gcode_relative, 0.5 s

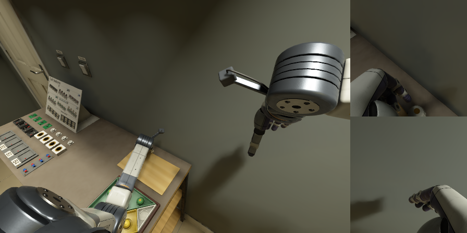R 469 5 467, 0 0 -100, 100 -9 0, 96, tips 15 -12 123, 21 106 124, 4 106 125, -13 107 122, -28 104 102. L 562 483 32, 24 -10 -97, -38 -92 0, 25, tips 15 -19 125, 15 -74 126, 6 -43 74, -10 -41 66, -21 -39 59. Base. Camera 123 44 750, 67 40 -62, 51 -86 0

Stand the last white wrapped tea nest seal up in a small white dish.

T2 G91 G1 X0.6 Y-0.6 Z-4.5
